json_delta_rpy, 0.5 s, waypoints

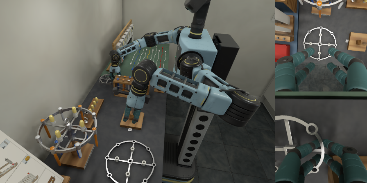R 563 -220 60, 0 0 -100, -100 -2 0, 0, tips 18 -6 130, 19 9 131, -19 9 131, -19 -7 130. L 304 437 350, 20 2 -98, 9 -100 0, 27, tips 19 22 131, 19 -21 131, -19 -22 131, -19 21 131. Base. Camera 215 909 854, 11 -78 -61, -98 -17 4

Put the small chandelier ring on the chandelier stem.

{"right": {"position": {"x": -21.9, "y": 30.0, "z": 191.5}, "rotation": {"roll": -0.2, "pitch": -0.1, "yaw": 14.7}, "thumb": {"thumb_x": 1.0, "thumb_y": 31.0, "thumb_z": -23.0}, "index": {"index_x": 0.0, "index_y": -45.3, "index_z": -42.6}, "middle": {"middle_x": 0.0, "middle_y": -44.1, "middle_z": -41.4}, "ring": {"ring_x": 0.0, "ring_y": 43.2, "ring_z": -41.5}}, "left": {"position": {"x": -0.5, "y": 0.0, "z": 0.1}, "thumb": {"thumb_x": 0.0, "thumb_y": 0.2, "thumb_z": 0.0}, "index": {"index_x": 0.0, "index_y": -0.5, "index_z": 0.1}, "middle": {"middle_x": 0.0, "middle_y": -0.3, "middle_z": -0.1}, "ring": {"ring_x": 0.0, "ring_y": 0.3, "ring_z": 0.0}}, "base": {"forward": -0.1, "left": 0.0, "turn_left": 0.0}}
